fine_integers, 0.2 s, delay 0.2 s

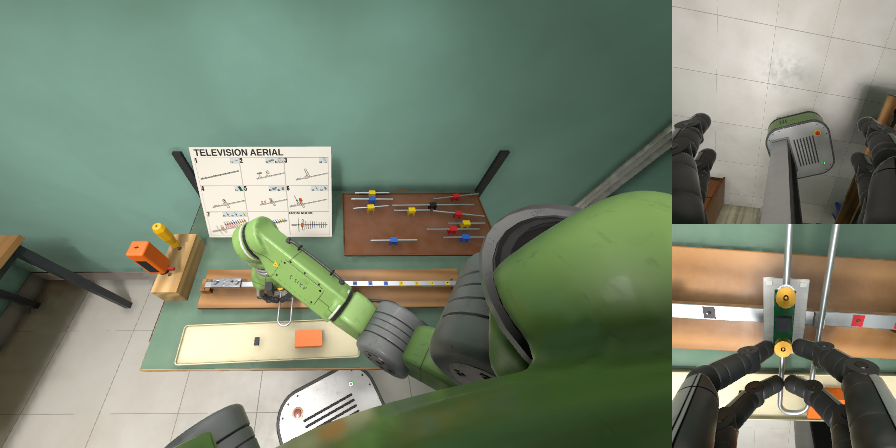R 390 2 78, -6 2 -100, -34 -94 0, 15, tips 17 -16 147, 18 15 147, -18 7 144, -18 -8 144. L 19 541 134, 0 0 -100, 96 -28 0, 126, tips 18 74 147, 18 -74 147, -18 -74 147, -18 74 147. Base. Head -25 55. Camera 96 -29 769, 52 -24 -82, -42 -91 0
39016,190,7756,-30806,5406,971,1471,1738,-1558,14665,1842,1513,14665,-1842,723,14422,-1842,-815,14424,1908,54129,13412,-25126,-18817,-19,12610,1842,7400,14657,1842,-7407,14654,-1842,-7407,14654,-1842,7408,14654,0,0,0,-4360,9611

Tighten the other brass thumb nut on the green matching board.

38865,-185,7716,-31300,1889,999,2063,1838,-1781,14659,1842,1813,14665,-1842,1557,14508,-1842,-1524,14523,1926,54124,13419,-25120,-18814,-28,12610,1842,7401,14657,1842,-7408,14653,-1842,-7408,14653,-1842,7408,14653,7,-3,-1,-4357,9610
